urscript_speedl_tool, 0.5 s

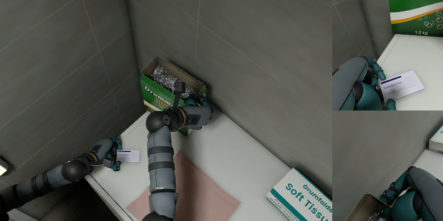R 73 950 517, 6 59 81, 93 25 -25, 5, tips 15 32 124, 21 51 126, 4 53 125, -13 51 123, -28 49 109. L -185 1168 415, 47 88 -2, -4 0 -100, 24, tips 17 -20 107, 17 -74 107, 6 -43 66, -10 -41 60, -21 -41 54. Camera 1166, -2 89 45, 100 3 0

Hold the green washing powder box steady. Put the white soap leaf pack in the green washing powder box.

speedl(in_tool([0.000, 0.000, 0.000, 0.00, 0.00, 0.00]), a=5) # right
rq_move(255) # right
set_thumb([0.000, 0.000, 0.000]) # right
set_index([0.000, 0.000, 0.000]) # right
set_middle([0.000, 0.000, 0.000]) # right
set_ring([0.000, 0.000, 0.000]) # right
set_little([0.000, 0.000, 0.000]) # right
speedl(in_tool([0.052, -0.021, -0.060, 0.03, -0.13, 0.29]), a=5) # left
rq_move(231) # left
set_thumb([-0.001, 0.007, 0.001]) # left
set_index([-0.002, -0.008, 0.002]) # left
set_middle([0.000, -0.002, -0.003]) # left
set_ring([-0.002, -0.001, -0.005]) # left
set_little([-0.001, -0.002, -0.003]) # left
